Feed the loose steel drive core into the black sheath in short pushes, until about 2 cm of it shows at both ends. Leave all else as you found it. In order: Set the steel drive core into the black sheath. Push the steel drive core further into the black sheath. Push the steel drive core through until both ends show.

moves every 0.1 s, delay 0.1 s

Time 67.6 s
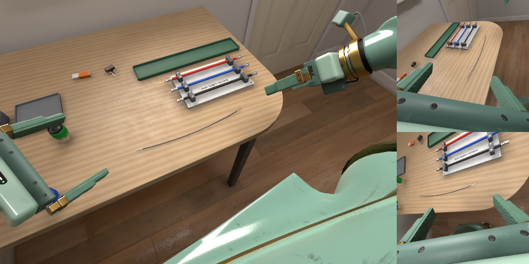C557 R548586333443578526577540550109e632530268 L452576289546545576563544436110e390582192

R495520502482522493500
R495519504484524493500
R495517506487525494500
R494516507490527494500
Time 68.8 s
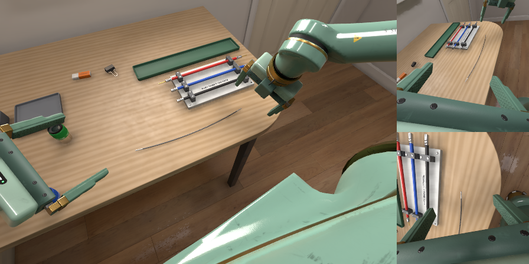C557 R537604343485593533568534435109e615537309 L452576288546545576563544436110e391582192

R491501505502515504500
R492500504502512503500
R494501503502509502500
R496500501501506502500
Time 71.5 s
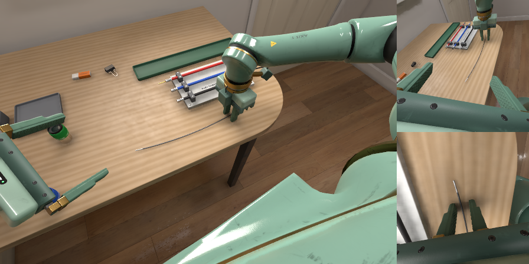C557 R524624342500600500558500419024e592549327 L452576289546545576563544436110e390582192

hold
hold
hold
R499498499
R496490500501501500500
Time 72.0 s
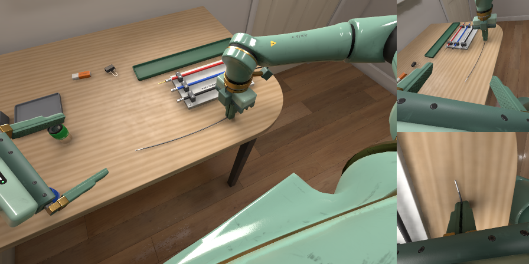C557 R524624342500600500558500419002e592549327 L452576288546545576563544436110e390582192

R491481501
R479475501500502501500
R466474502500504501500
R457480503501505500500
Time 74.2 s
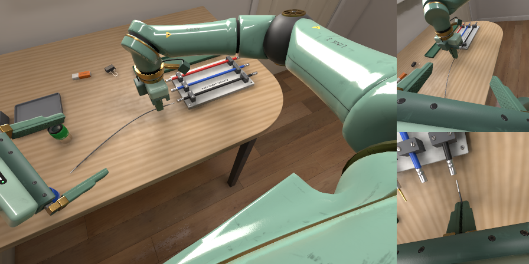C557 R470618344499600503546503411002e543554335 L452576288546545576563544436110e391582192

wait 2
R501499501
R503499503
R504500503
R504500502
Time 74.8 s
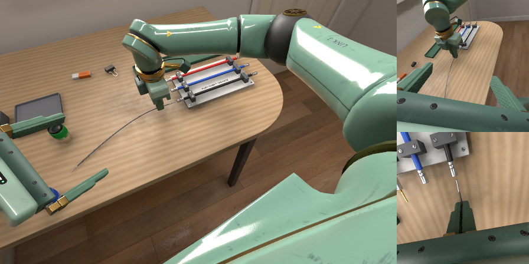C557 R471618345499600503546503411002e543554335 L452576289546545576563544436110e391582192

R505499502
R505499502
R503499501
hold
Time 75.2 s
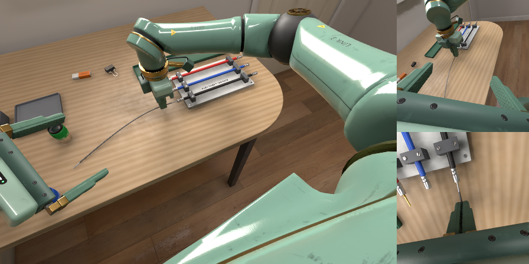C557 R473618346499600503546503411002e545554335 L452576289546545576563544436110e390582192

R501500500
hold
hold
R506499503
R512499505
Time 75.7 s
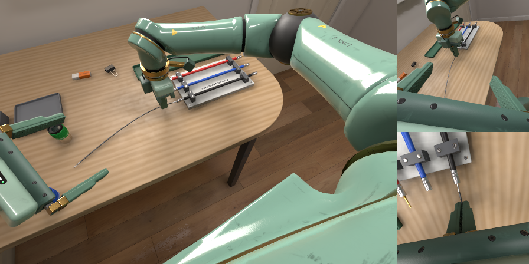C557 R473618346499600503546503411002e545554335 L452576288546545576563544436110e390582192

R514499506
R513500506
R508500503
R503499501
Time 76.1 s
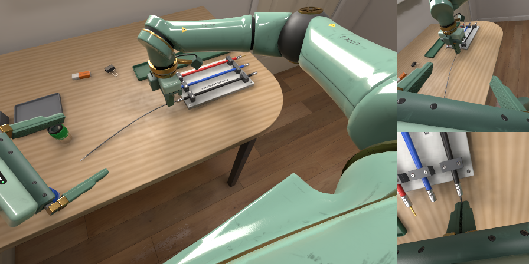C557 R478618349498600503545503411002e550554336 L452576289546545576563544436110e390582192

hold
hold
R500500500501500500514
hold
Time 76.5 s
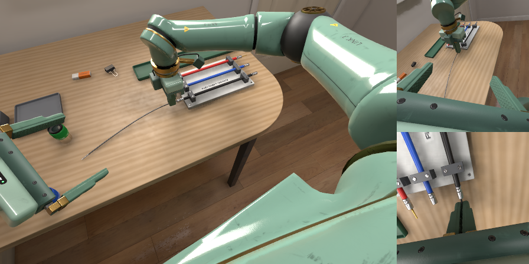C557 R479618349499600503545503411010e551554336 L452576288546545576563544436110e390582192

hold
hold
R500500499501500501500
R494501497505500504500
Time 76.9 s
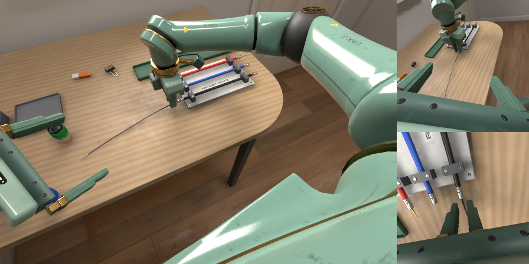C557 R479618349498600504546504411016e551554336 L452576289546545576563544436110e391582192

R488503494510500507500
R485505493512499509500
R485504493512499510500
R485504493512499510500
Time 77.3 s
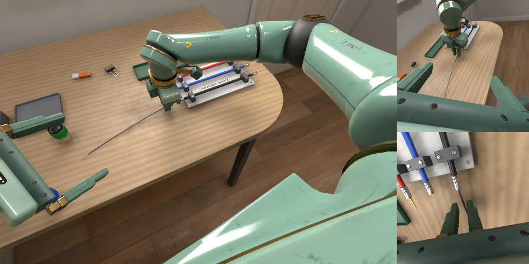C557 R474620347487598517545521413016e553557335 L452576289546545576563544436110e391582192

R486503493512499509500
R491502496507500506500
hold
hold
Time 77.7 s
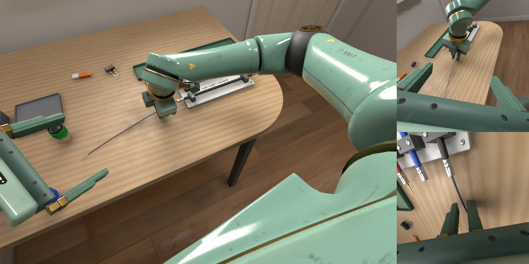C557 R469621345476593530542537417016e554561334 L452576289546545576563544436110e391582192

hold
R500499499500500500484
hold
hold
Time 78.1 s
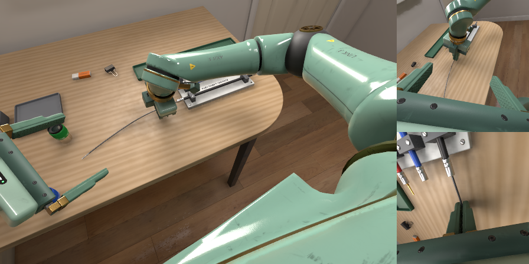C557 R469621345476593530542537417002e554561334 L452576289546545576563544436110e391582192

hold
R502499500
R510498504
R518497508
R522497510
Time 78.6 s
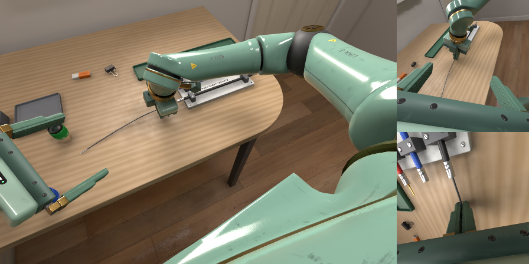C557 R471621346477593530542537417002e556561334 L452576289546545576563544436110e391582192

R521497510
R513498506
hold
hold
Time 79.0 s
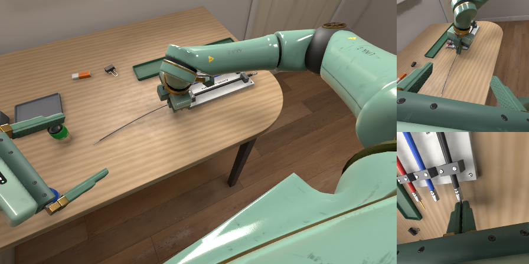C557 R478620349476593529542537417002e563559334 L452576288546545576563544436110e390582192

hold
R500499499501500500514
hold
R500500500500500500500
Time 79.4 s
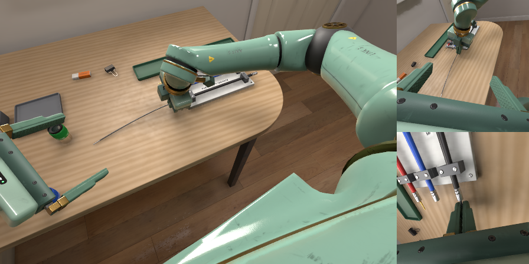C557 R478620349476592530542538417007e563559334 L452576288546545576563544436110e390582192

R500500500e500496501
R497500498
R482501491
R469503485
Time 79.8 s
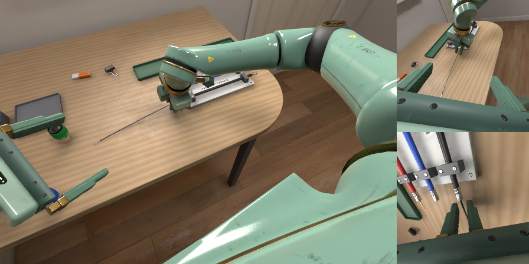C557 R478620349476592530542537417016e563559334 L452576289546545576563544436110e390582192

R476502488
R492500495
R500499499
hold
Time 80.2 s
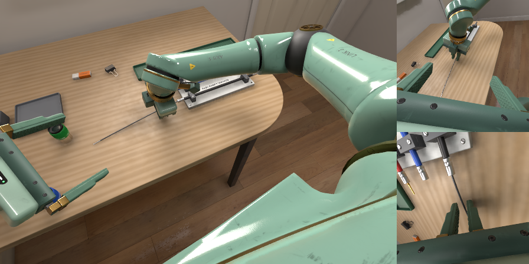C557 R469621345477592530542537417016e554560334 L452576289546545576563544436110e391582192

R500500500500500500484
hold
hold
hold
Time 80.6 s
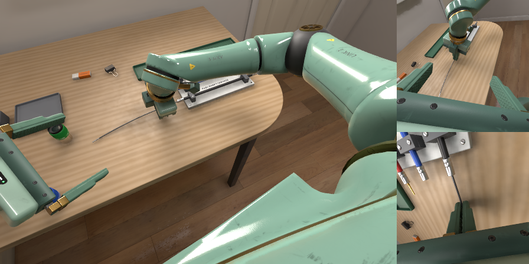C557 R469621345477592530542537417002e554560334 L452576289546545576563544436110e391582192

R502499500
R509498504
R517497508
R522497509
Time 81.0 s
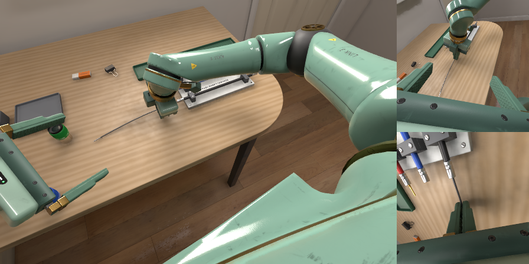C557 R471621346477592530542538417002e556560334 L452576289546545576563544436110e391582192

R521498509
R513498506
R504499502
hold
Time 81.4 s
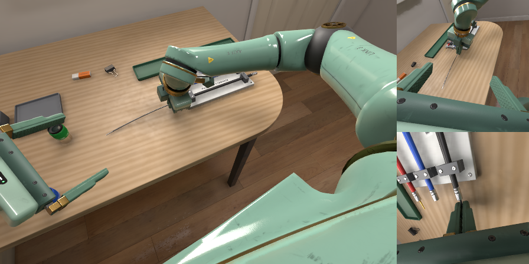C557 R478620349476592530542538417002e563559334 L452576289546545576563544436110e390582192

hold
R500500500500500500514
hold
hold
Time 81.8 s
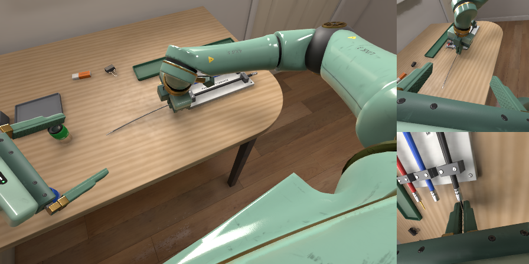C557 R478620350477592530542537417016e563559334 L452576289546545576563544436110e390582192

hold
R498499498
R482501491
R468503484
R476502488
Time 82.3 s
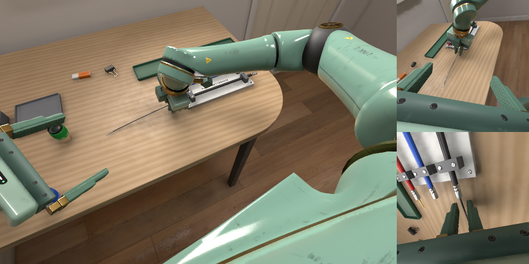C557 R475620348476593530542537417016e560560334 L452576289546545576563544436110e390582192

R492500496
hold
hold
R500499499500500500484
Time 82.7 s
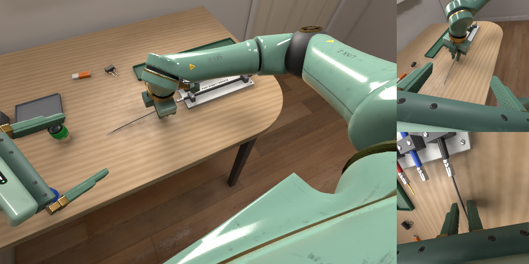C557 R469621345477593530542537417016e553561334 L452576289546545576563544436110e390582192

hold
hold
hold
R502500501
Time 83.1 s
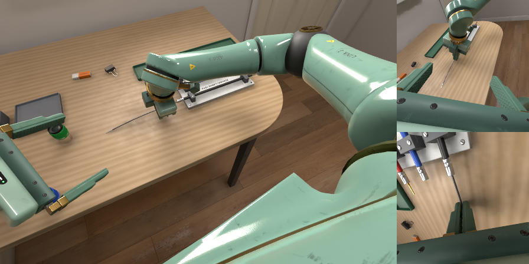C557 R469621345477593530542537417002e554561334 L452576289546545576563544436110e390582192

R509499504e509495501
R517498508
R522497510
R521497509
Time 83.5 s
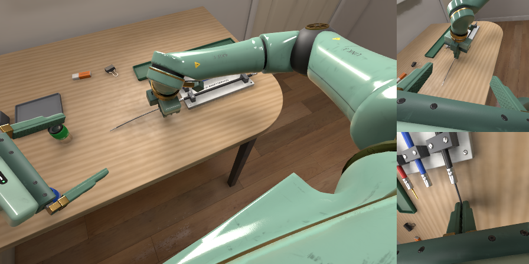C557 R473621347477592530542537417002e557560334 L452576289546545576563544436110e391582192

R513498506
hold
hold
hold
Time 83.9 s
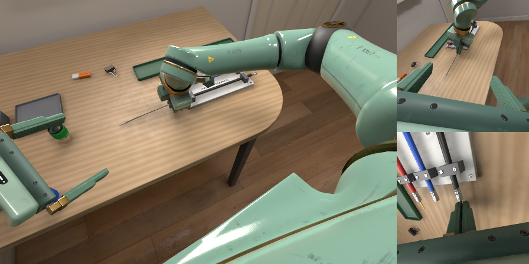C557 R478620350477593530542537417002e563559334 L452576289546545576563544436110e391582192

R500499500500500500514
hold
hold
hold
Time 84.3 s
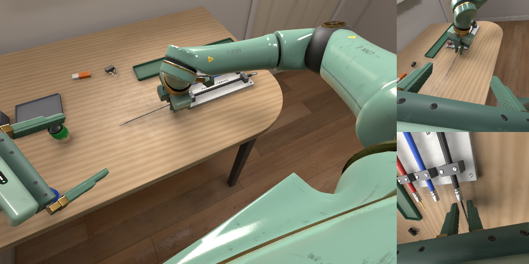C557 R478620350477593530542537417016e563559334 L452576289546545576563544436110e391582192

R498500498
R482502491
R468503484
R476502487
R492500495
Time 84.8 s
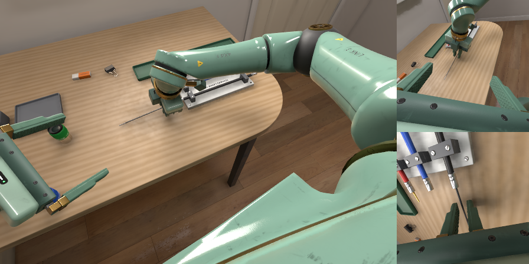C557 R471621346477593530542537417016e556561334 L452576289546545576563544436110e390582192

R500499500
hold
hold
hold
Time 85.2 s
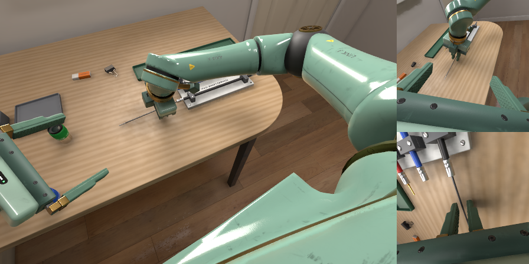C557 R469621345477593530542537417016e553561334 L452576289546545576563544436110e390582192

hold
hold
hold
R499500500500500500484
hold
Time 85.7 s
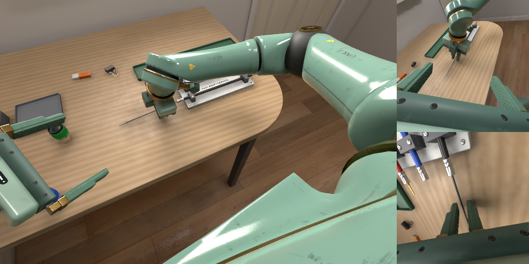C557 R469621345477593530542537417002e553561334 L452576289546545576563544436110e391582192

R500499499
hold
R502499500
R510499504
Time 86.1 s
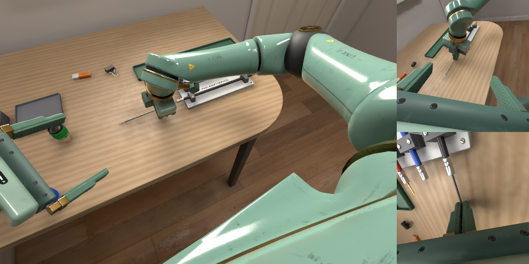C557 R469621345477593530542537417002e553561334 L452576289546545576563544436110e391582192

R518498508
R522497510
R521497510
R513498506
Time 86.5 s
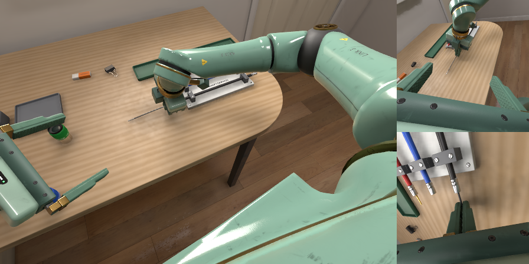C557 R476620349477593530542537417002e560560334 L452576289546545576563544436110e390582192

hold
hold
hold
R500500500500500500514
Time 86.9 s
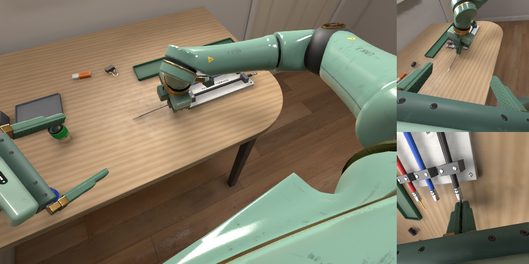C557 R478620350477593530542537417002e563559334 L452576289546545576563544436110e391582192

hold
hold
hold
R497500498
R482501490e482500502
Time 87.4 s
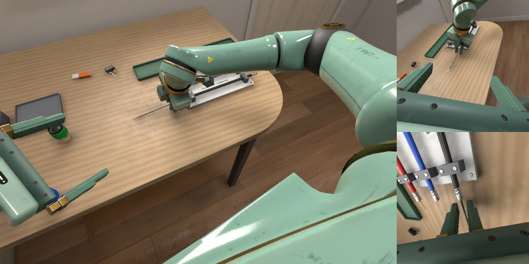C557 R478620350477593530542537417016e562560334 L452576289546545576563544436110e391582192

R469503484e469502502
R476502488
R491500496
hold
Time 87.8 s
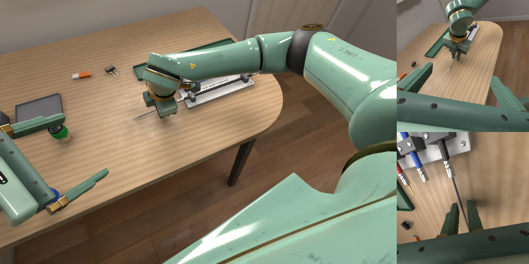C557 R469621345477593530542537417016e554560334 L452576289546545576563544436110e391582192

hold
R500500499500500500484
hold
hold
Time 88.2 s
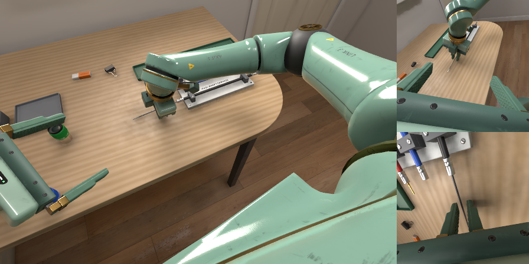C557 R469621345477593530542537417016e553560334 L452576289546545576563544436110e391582192

hold
hold
hold
R502499501
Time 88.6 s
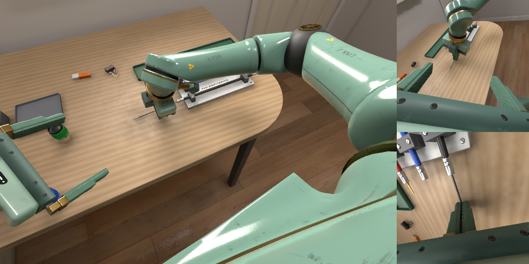C557 R469621345477593530542537417001e553560334 L452576289546545576563544436110e391582192

R510498504
R518497508
R522497510
R520497510
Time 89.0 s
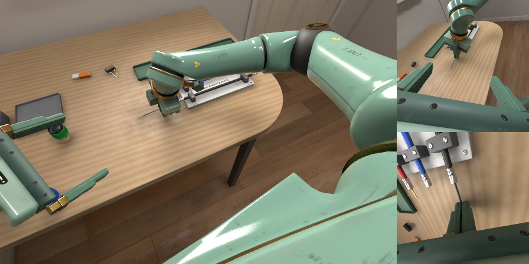C557 R473621347477593530542537417001e557560334 L452576289546545576563544436110e391582192

R512498506
hold
hold
hold
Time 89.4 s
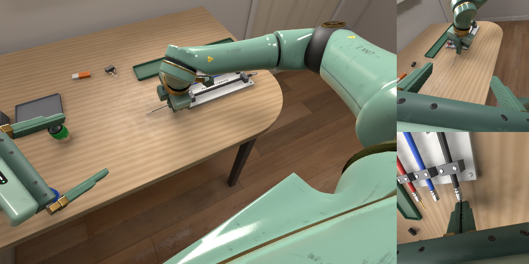C557 R478620350477593530542537417001e563559334 L452576289546545576563544436110e391582192

R501500500500500500514
hold
hold
hold
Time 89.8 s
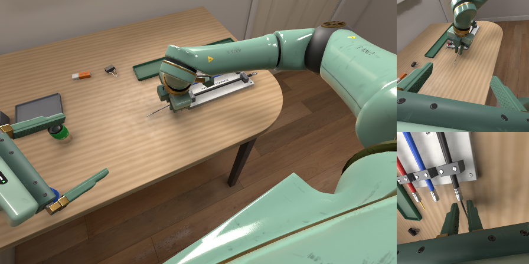C557 R478620350477593530542537417015e563559334 L452576289546545576563544436110e391582192

R497500498
R481501491
R468503484
R476502488
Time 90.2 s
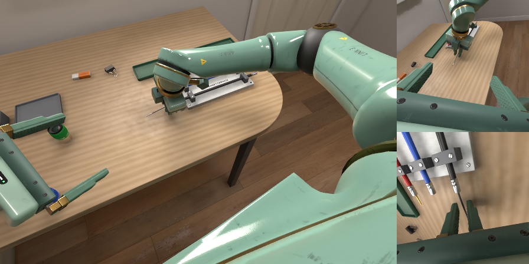C557 R473621347477593529542537417015e559560334 L452576289546545576563544436110e390582192

R492500495
hold
hold
R499499500500500500484
